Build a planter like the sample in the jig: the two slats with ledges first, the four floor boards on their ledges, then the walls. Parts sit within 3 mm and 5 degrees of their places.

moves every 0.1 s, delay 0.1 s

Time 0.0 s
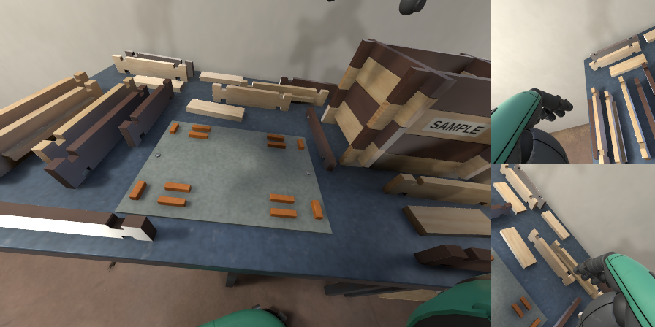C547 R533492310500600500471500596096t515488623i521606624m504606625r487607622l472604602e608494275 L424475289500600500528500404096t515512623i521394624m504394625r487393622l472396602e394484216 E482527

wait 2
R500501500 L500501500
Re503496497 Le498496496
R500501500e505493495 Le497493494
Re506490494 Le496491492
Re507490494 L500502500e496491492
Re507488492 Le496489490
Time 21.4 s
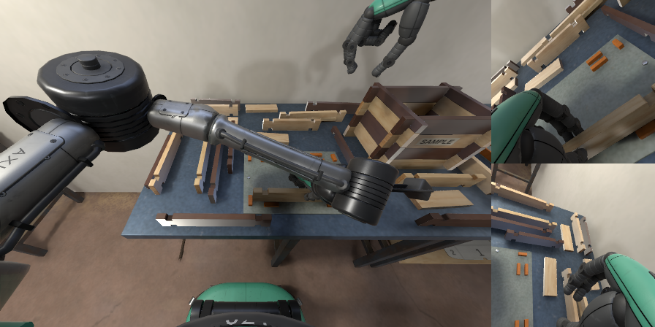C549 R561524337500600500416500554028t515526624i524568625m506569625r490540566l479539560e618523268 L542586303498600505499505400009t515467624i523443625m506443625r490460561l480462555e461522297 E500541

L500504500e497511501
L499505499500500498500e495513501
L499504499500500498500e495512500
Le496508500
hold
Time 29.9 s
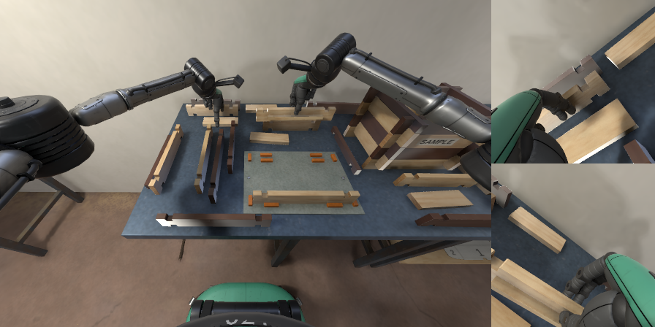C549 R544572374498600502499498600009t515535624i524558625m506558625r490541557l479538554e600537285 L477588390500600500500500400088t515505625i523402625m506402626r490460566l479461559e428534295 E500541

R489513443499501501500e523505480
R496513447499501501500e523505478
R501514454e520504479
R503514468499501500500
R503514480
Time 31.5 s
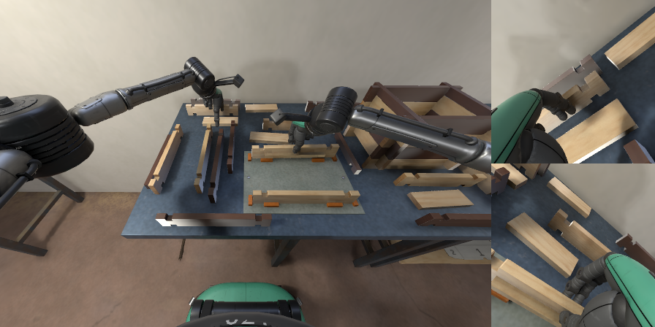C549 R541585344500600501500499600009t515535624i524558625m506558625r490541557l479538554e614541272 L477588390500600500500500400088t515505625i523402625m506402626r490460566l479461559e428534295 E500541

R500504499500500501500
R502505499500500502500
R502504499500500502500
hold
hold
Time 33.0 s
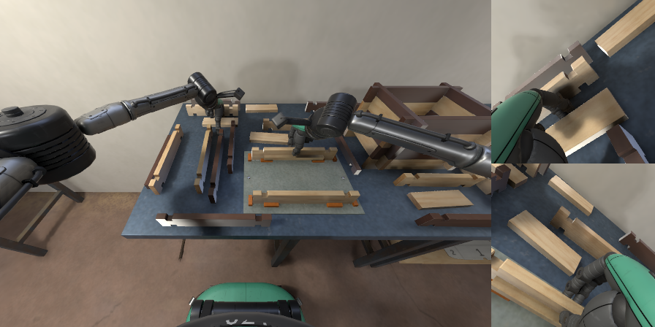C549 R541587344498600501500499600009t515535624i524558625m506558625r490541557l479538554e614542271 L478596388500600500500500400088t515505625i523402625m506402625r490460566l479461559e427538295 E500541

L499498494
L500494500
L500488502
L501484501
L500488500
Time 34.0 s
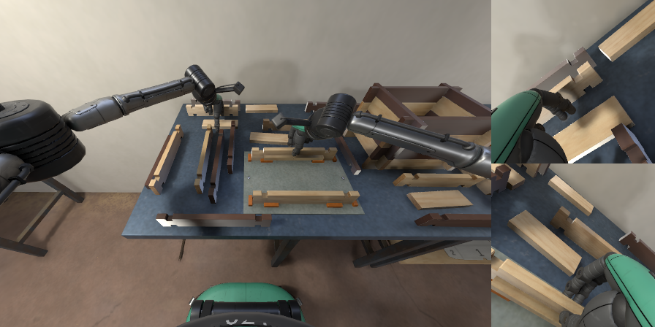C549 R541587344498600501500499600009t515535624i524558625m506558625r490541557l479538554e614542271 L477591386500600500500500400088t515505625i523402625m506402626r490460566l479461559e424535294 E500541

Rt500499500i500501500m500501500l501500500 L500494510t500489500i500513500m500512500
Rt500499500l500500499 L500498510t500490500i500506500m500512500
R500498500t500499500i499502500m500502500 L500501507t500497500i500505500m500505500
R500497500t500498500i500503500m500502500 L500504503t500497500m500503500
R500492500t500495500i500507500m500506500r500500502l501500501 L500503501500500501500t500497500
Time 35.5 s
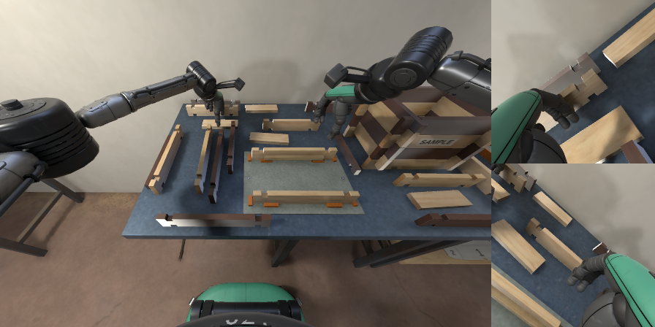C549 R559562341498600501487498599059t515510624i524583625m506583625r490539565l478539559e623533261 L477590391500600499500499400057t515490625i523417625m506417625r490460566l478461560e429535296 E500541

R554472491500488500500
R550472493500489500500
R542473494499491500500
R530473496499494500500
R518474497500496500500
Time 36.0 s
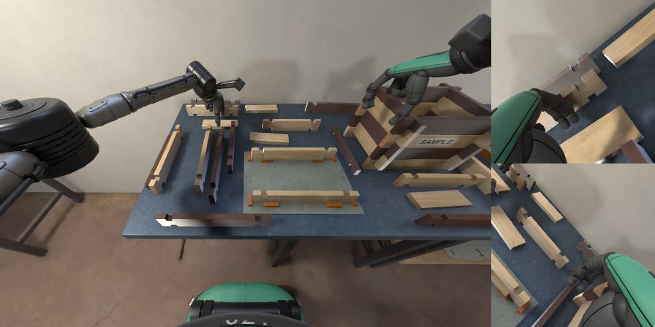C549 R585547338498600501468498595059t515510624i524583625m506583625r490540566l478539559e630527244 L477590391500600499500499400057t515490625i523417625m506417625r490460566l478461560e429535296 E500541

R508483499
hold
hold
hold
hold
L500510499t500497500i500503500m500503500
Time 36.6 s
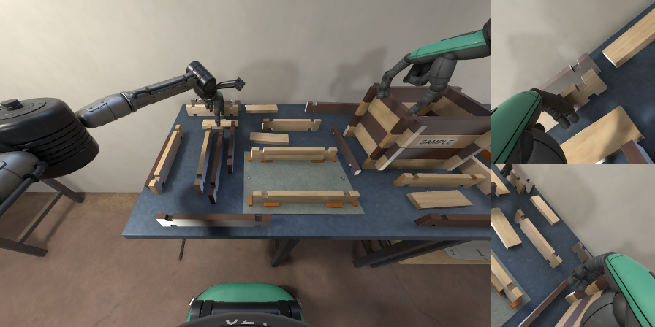C549 R589541337498600501466498594059t515510624i524583625m506583625r490540566l478539559e630526243 L477590391500600499500499400057t515490625i523417625m506417625r490460566l478461560e429535296 E500541

R500499499 L500519499500501500500t500495500i500505500m500505500
L500517500m500505500
L500508500t500496500i500505500m500505500
L500502500t500496500i500505500m500505500
Lt500496500m500505500
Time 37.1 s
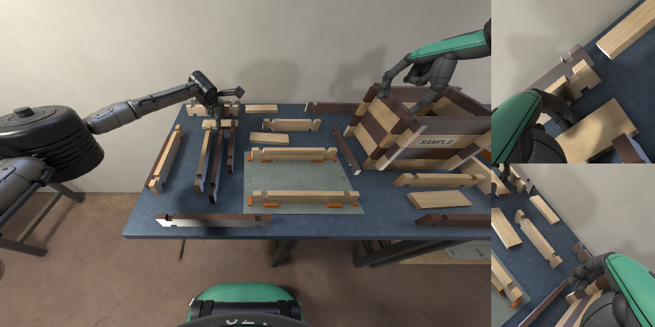C549 R589541337498600501466498594059t515510624i524583625m506583625r490540566l478539559e630526243 L477597391499600499499499400047t515485625i523422625m506423625r490460566l478461560e430538295 E500541

Lt500501500i501500500m500502500
Lt501492499i500503500m500503499r500500499l500500499
Lt501482497i499507499m500507498r500500497l501500497
Lt502475495i499511498m500510497
Lt501477495r500500497l501499497
Lt501476494i499513497m500513496r500500497l501500498
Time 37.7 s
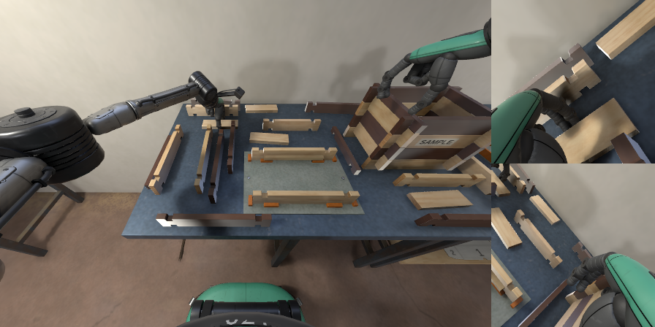C549 R589541337498600501466498594059t515510624i524583625m506583625r490540566l478539559e630526243 L478597391500600499499499400042t515482625i523425625m506425625r490460564l479461557e430538295 E500541

L500498500r500500497l500500498
L500485500r500500497l500500498
L500470500e495484501
Re500499501 L500465499i499512498r500499497l500499498
L501470497500501500500
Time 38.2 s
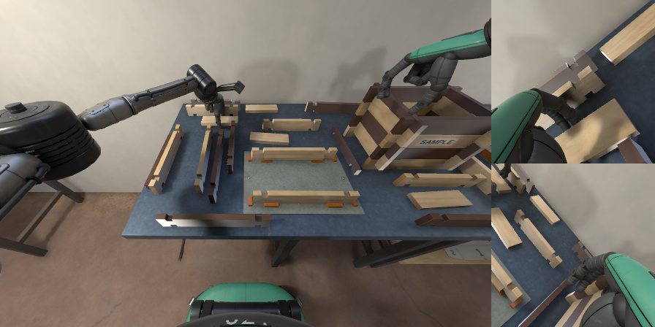C549 R589541337498600501466498594059t515510624i524583625m506583625r490540566l478539559e630526243 L478590391500600500499500400041t515482624i524426625m507426625r490460560l479460554e429535295 E500541

L507477492500505500500
L516485485500510500500t502476495r500499498l500499498
L527490475500517500500
R500500500 L536494465500523499500
L543497459500527499500r499499499
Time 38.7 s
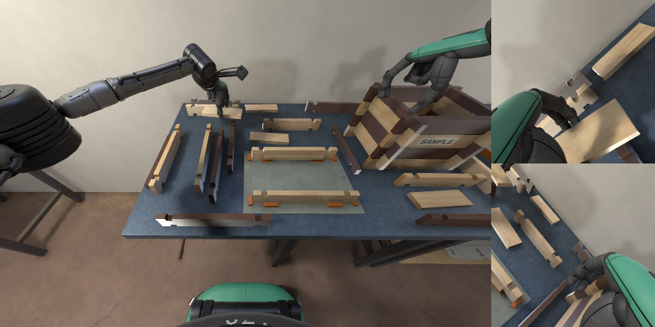C549 R589541337498600501466498594059t515510624i524583625m506583625r490540566l478539559e630526243 L484579384499600500485500401041t515482624i524426625m507426625r490458557l478459551e425531294 E500541

L545497457500528500500e495500498
L546498456499529500500
L546498456499530499500
L547500456499530499500
L546500456499529499500
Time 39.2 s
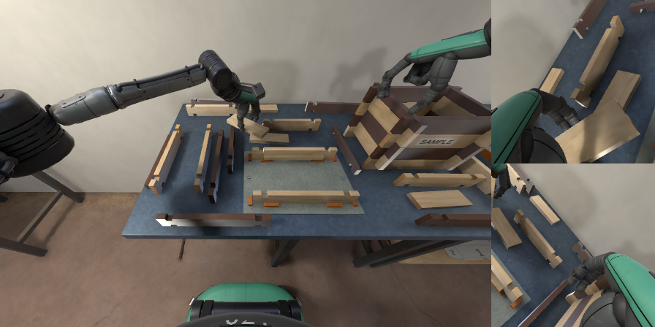C549 R589541337498600501466498594059t515510624i524583625m506583625r490540566l478539559e630526243 L508578362500600500438500422041t515482624i524426625m507426625r490458556l478458551e422532294 E500541

L546500456499529499500e516503505
L546500456500529499500
L546500456500529500500t503476495r500499500
L545500457499528500500
L541501462499526499500
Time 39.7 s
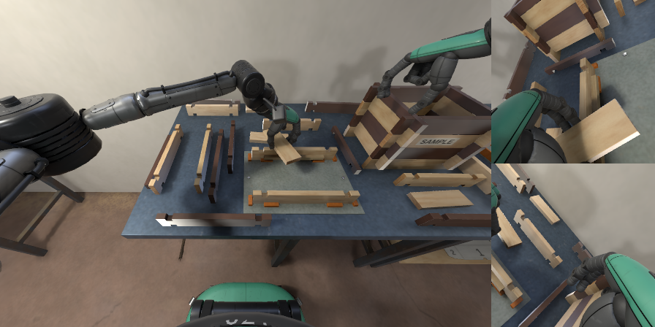C549 R589541337498600501466498594059t515510624i524583625m506583625r490540566l478539559e630526243 L532578338500600500406500465041t515482624i524426625m507426625r490457556l478458551e432535296 E500541

L535503467500522499500
L523506477500515500500
L513507487500509500500
L505505495
hold
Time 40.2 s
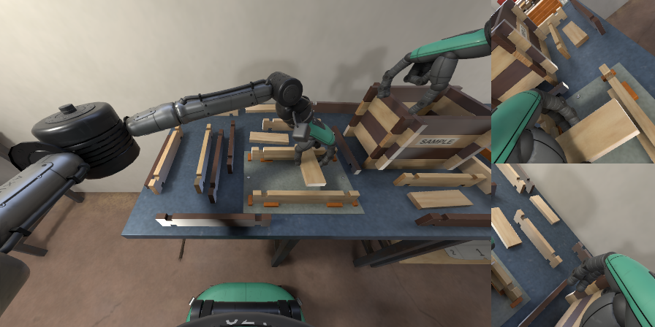C549 R588541337498600501466498594059t515510624i524583625m506583625r490540566l478539559e630526243 L548581323500600499400500500041t516482625i524426625m507426625r490457556l478458551e445538298 E500541

hold
hold
hold
L500501500503501498500
L499502499505502497500e493499500
L499503499
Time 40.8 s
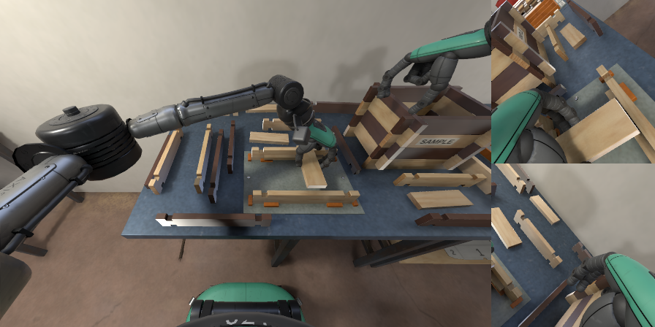C549 R588541337498600501466498594059t515510624i524583625m506583625r490540566l478539559e630526243 L549581323502600501400502501041t516482625i524426625m507426625r490457556l478458551e444539297 E500541

L499504500
L500506499
L500505498
L500507499498500500500
L500511501496500500500
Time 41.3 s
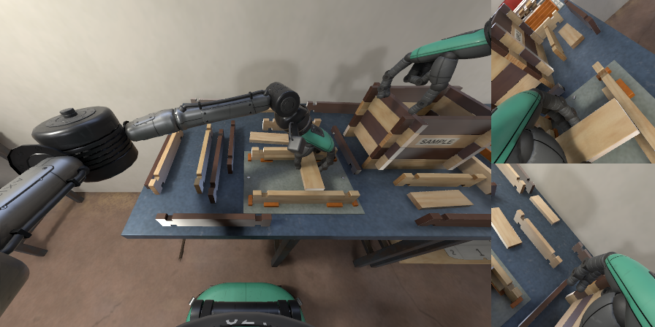C549 R589541337498600501466498594059t515510624i524583625m506583625r490540566l478539559e630526243 L548584323503600503400503502041t516482625i524426625m507426625r490457556l478458551e443540297 E500541

L500511501
L500509501498500500500
L500505500
hold
hold
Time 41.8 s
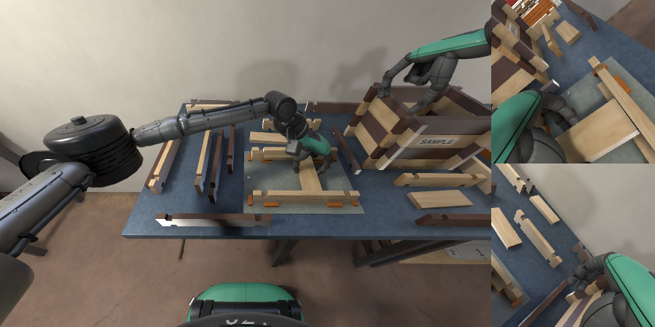C549 R589541337498600501466498594059t515510624i524583625m506583625r490540566l478539559e630526243 L548588323503600499400503502041t516482624i524426625m507426625r490457556l478458551e444543297 E500541

hold
L500501500t501488498i499506499m499506499
L500500500t499500500i500501500m500501500
Lt500501500i500499500m500499500
Lt500501500i500498500m500498500
L499499500t500501500i500498500m500498500
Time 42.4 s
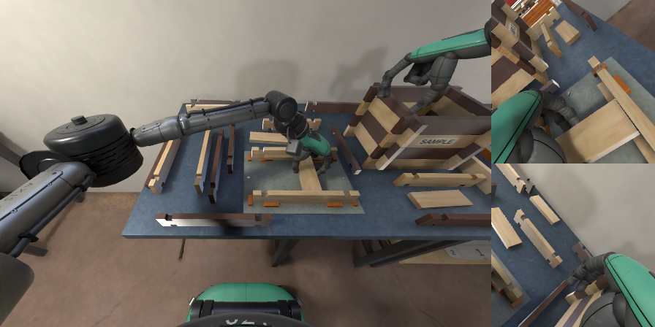C549 R589541337498600501466498594059t515510624i524583625m506583625r490540566l478539559e630526243 L549589323503600499400503502045t515485625i524425625m507425625r490457556l478458551e444543297 E500541

L499497500t500502500i500497500m500497500
L500492500t500506500i500493500m500493500r500502503l500500502
L500486500t500505500r500501503l500501503
L500478500r500502506l501502506
L499474500t500501500r500500504
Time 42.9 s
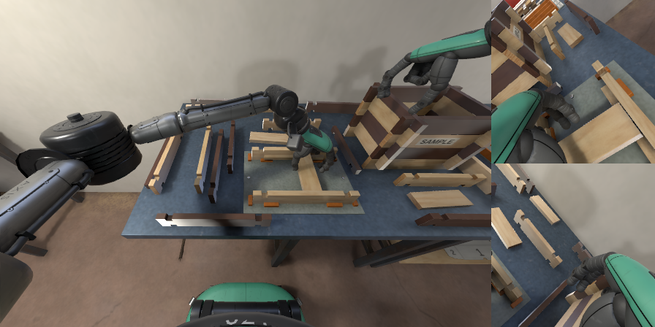C549 R589541337498600501466498594059t515510624i524583625m506583625r490540566l478539559e630526243 L548584323503600499400503502057t515490625i524417625m507417625r490458559l478459553e444541297 E500541

L493481500500498500500r500500502l500500503
R499501500 L484491500500495500500r500500502l500500502e483493500
R493510502500501499500 L469497502499492500500r500500502e468494497
R486519506500502499500 L455498504499489500500
R474523511500504500500 L444497505500486500500r500500502l501500501
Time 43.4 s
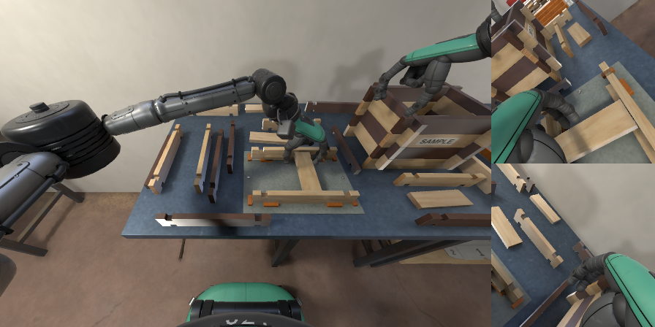C549 R587544338499600501467498594059t515510624i524583625m506583625r490540566l478539559e630526243 L539578324503600499400503493059t515490625i524417625m507417625r490459564l478460558e436537297 E500541

R462524516500506500500 L439497505500484501500
R453524520500508499500e488506534 L437497505500483501500r500501501
R448524523500509500500 L437498505500484501500r500501501e448493472
R446523524501509500500 L437498505499484501500e453493469
R445525524501510500500 L437497505499484501500e457494466
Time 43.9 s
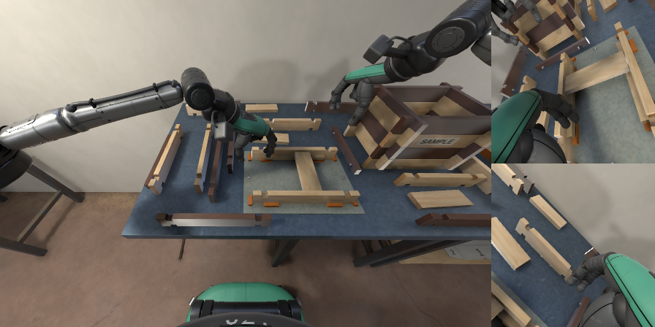C549 R564556348498600500479499598059t515510624i524583625m506583625r490540566l478539559e625529258 L506576326503600501407503464059t515490625i524417625m507417625r490460566l479460559e408535286 E500541

R446525524501510499500 L437497505499484501500e460494463
R445524524501509499500 L438497505500484501500e465494461
R445523524501509500500 L438497505500484501500e470495460
R446524523501509500500 L438498505499484501500e473493459
R448525523501509500500 L437498505499483501500
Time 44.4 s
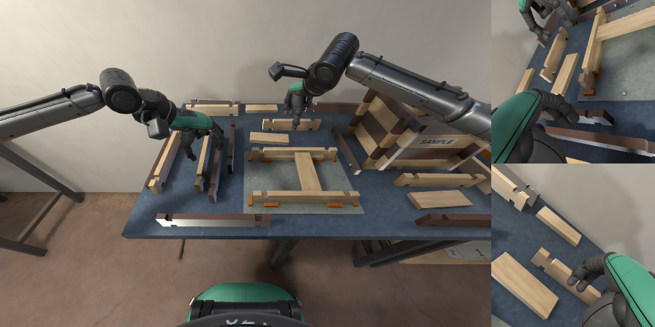C549 R535570361498600501496499600059t515510624i524583625m506583625r490540566l478539559e606535281 L473575329502600501422502438059t515490625i524417625m507417625r490460566l479460559e387533265 E500541

R451524522501509500500 L438497505499483501500
R460524518500507500500 L438498505499484501500
R470524513500505500500 L438498506500484501500
R484524508501503500500 L438497505500484501500
R494523503 L439497505500484501500
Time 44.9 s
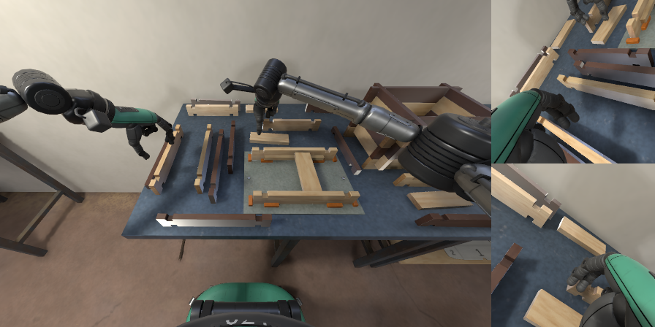C549 R513584370499600500509500600059t515510624i524583625m506583625r490540566l478539559e581541294 L436574332501600501447501415059t515490625i524417625m507417625r490460566l479460559e377529241 E500541

R499514501 L443497505500485501500
L449497504499487501500
L463497503499490501500
L478497502500494501500
L490498501500497501500
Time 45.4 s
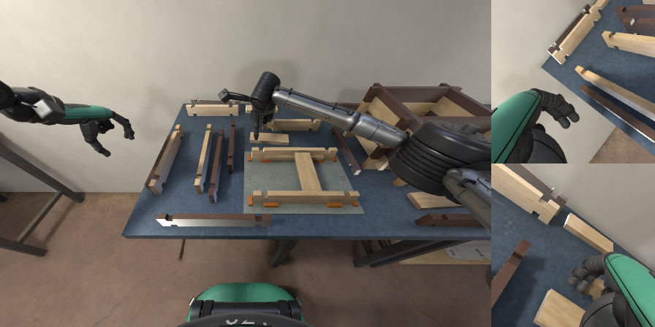C549 R512588371499600501509499600059t515510624i524583625m506583625r490540566l478539559e580543294 L414573334500600500465500406059t515490625i524417625m507417625r490460566l479460559e375527233 E500541

hold
hold
hold
R500512499499501500500t500503500i500497500m500497500
R500523498t500506500i500495500m500495500e498506500
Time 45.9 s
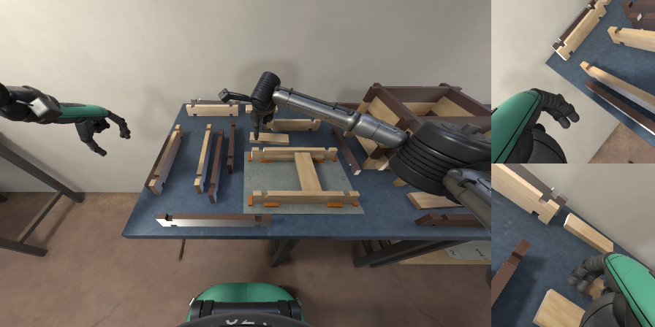C549 R512588371499600501510499600059t515510624i524583625m506583625r490540566l478539559e580543294 L412572334500600500466500406059t515490625i524417625m507417625r490460566l479460559e375527232 E500541

R499521499i500495500
R500509500500500500500t500505500i500495500m500495500
Rt500504500i500495500m500495500
R500500499t500504500i500495500m500495500
Rt500499500i500499500m501500500
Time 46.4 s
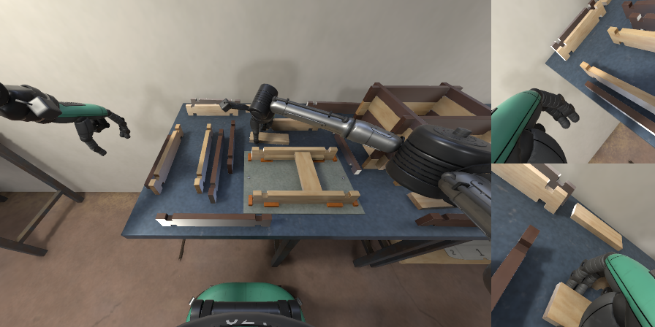C549 R512595370499600500510500599045t515516624i524576625m506576625r490540566l478539559e579545293 L412572334499600500466500406059t515490625i524417625m507417625r490460566l479460559e375527232 E500541

Rt501509499i499497499m500497499r500500499l501501499
R500500500t501518497i499493499m500493498r500500497l501501498
Rt502524495i499489498m499490497l501501497
Rm499490497r500500497
Rt502523495i499487498m499488497r500500497l500500498
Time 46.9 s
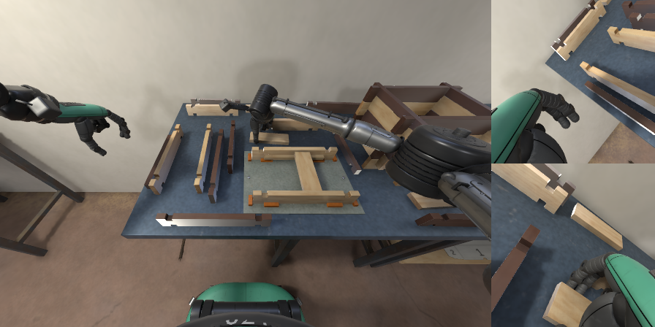C549 R512595370499600500510500599042t515519624i524575625m506576625r490540563l479540557e579545293 L412572334499600500466500406059t515490625i524417625m507417625r490460566l479460559e375527232 E500541

R500497500l500500498
R500486500m500488497r500500497l500500498
R499474499500499500500
R494468492500494500500t501523495m500489497r499500497l500501498
R488468483500486500500
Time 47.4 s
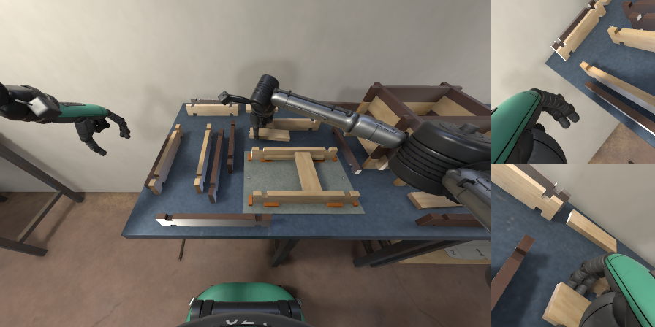C549 R512588369499600500509500600042t515518624i524574625m506575625r491540559l479540554e580543294 L412572334499600500466500406059t515490625i524417625m507417625r490460566l479460559e375527232 E500541

R478473470499476500500
R469480458499467500500r500501498l500501498e514493496
R464487451500461500500e513496496
R462493448500458500500e509500496
R461497446499457500500r500502499e501503499
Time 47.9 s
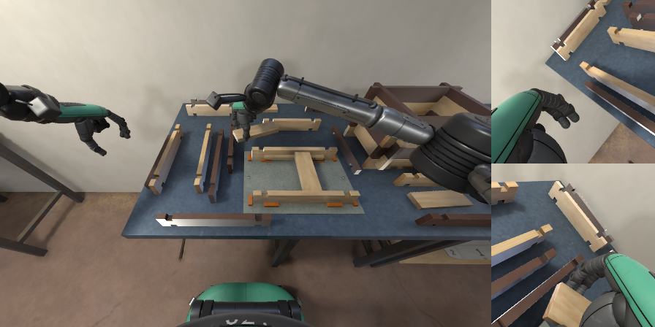C549 R497577350499600501456499590042t515518624i524574625m506575625r490541556l478542551e586539293 L412572334500600500466500406059t515490625i524417625m507417625r490460566l479460559e375527232 E500541

R460498446499456501500e496504501
R460498446499456501500e490505503
R460497446499457501500e483504506
R460497446499457500500
R461498446499457500500
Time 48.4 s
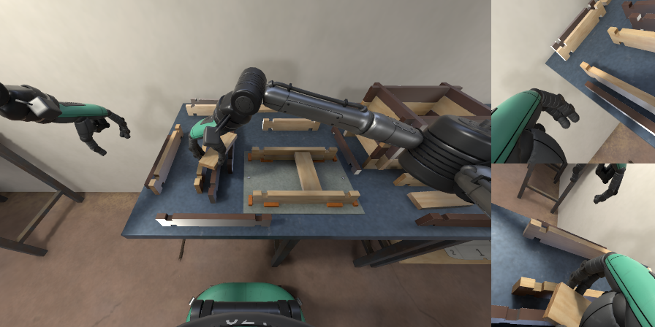C549 R477575321499600501405499532042t515518624i524574625m506575625r490543556l478542551e583541293 L412572334499600500466500406059t515490625i524417625m507417625r490460566l479460559e375527232 E500541

R462496450499459501500
R466497455499464501500
R475497466499473500500
R485497479500483500500
R493498490500492501500
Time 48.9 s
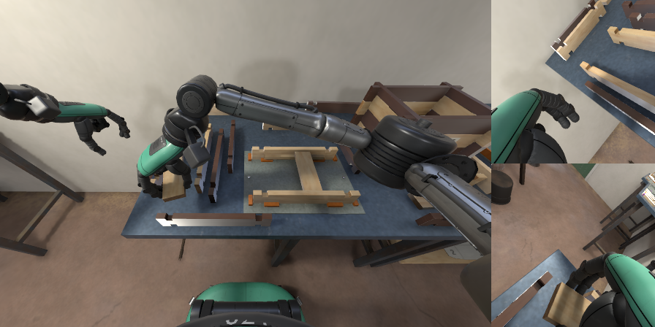C549 R460574298499600500405499470042t515518624i524574625m506575625r490543556l478542551e565543297 L412572334499600500466500406059t515490625i524417625m507417625r490460566l479460559e375527232 E500541

hold
hold
hold
hold
hold
B501497496
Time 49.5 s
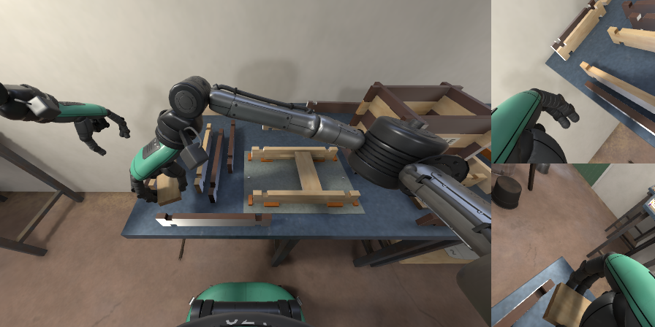C549 R459574297498600500406498466042t515518624i524574625m506575625r490543556l478542551e563544297 L412572334500600500466500406059t515490625i524417625m507417625r490460566l479460559e375527232 E500541

B504488484
B507476467
Lt500499500 B509465451
B511456440
B513451434
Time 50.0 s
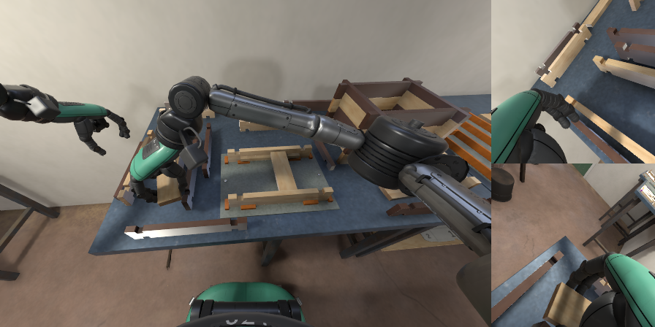C549 R459574297499600500406499466042t515518624i524574625m506575625r490543556l478542551e559543297 L412572334500600500466500406058t515490625i524417625m507417625r490460566l479460559e373527228 E500541

B513451433
R500499499 B511455438
B509462448
B507473461
Rt503523495 B504485478
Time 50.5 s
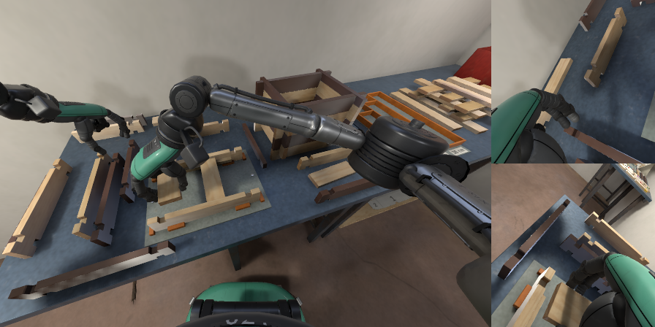C550 R459573297498600500406498466042t515518624i524574625m506575625r490543556l478542551e559544297 L412572334499600499466499406058t515490625i524417625m507417625r490460566l479460559e372527229 E500541

L495501498
hold
hold
hold
hold
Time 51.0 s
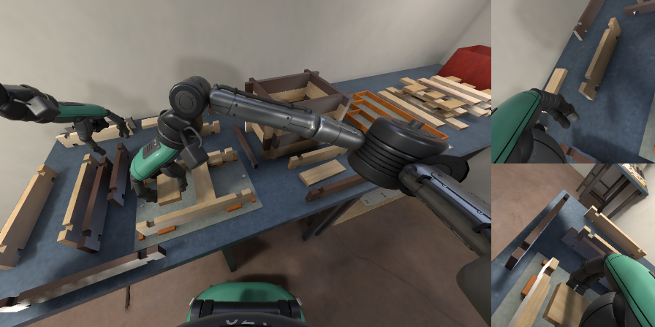C549 R459574297499600500406499466042t516518624i524574625m506575625r490543556l478542551e564544297 L412572334500600500466500406058t515490625i524417625m507417625r490460566l479460559e376527232 E500541

R502511500501500501500 L502505508500497500500 B500500500
R500521498 L499511518501494500500
R499517498501499501500 L498515534501488500500
L499514549501483500500
R501500501500500500500 L501513559502480500500
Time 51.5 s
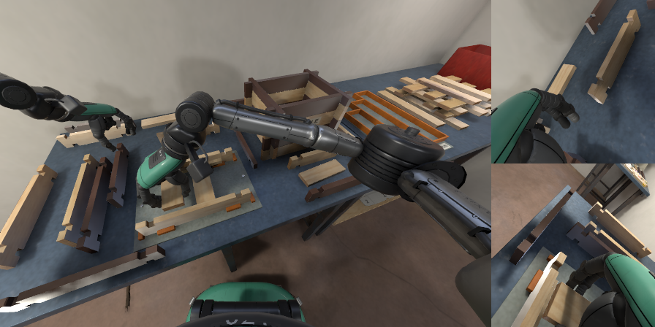C549 R459580297497600501406498465042t516518624i524574625m506575625r490543556l478542551e564547296 L412577345500600500479500402058t515490625i524417625m507417625r490460566l479460559e377529239 E500541

L501513564503478501500
L501513566503477501500e529511557
L500513565503476501500e536508557
L500512562503477501500e542507554
Rt501523495i499488498 L500512556503480502500
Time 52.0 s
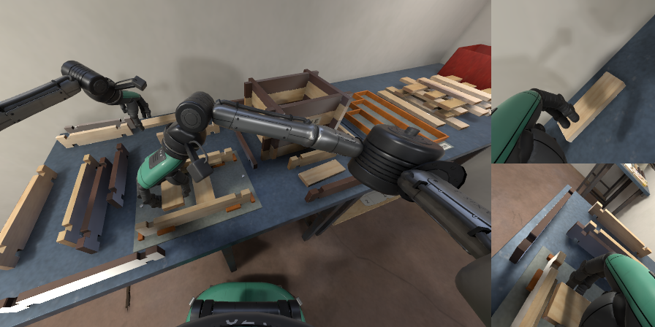C549 R459580297498600501406498465042t516518624i524574625m506575625r490543556l478542551e564547296 L412584378499600503519503402058t515490625i524417625m507417625r490460566l479460559e389535268 E500541

L500512541502486502500
L500511525502491501500
L500507512502495501500
hold
hold
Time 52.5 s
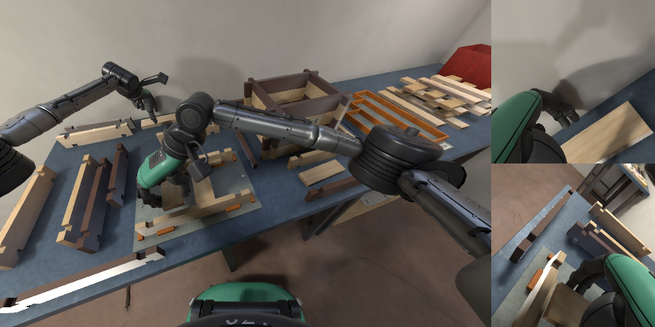C549 R459580297497600501406498465042t515518624i524574626m506575625r490543556l478542551e564547296 L412590394497600504538505407058t515490625i524417625m507417625r490460566l479460559e407538285 E500541

hold
hold
hold
R501502499502500501500 L499510500t500495500i500505500m500505500
R501504499504501503500 L499519500500500499500
R501505499 L500517500i500505500m500505500
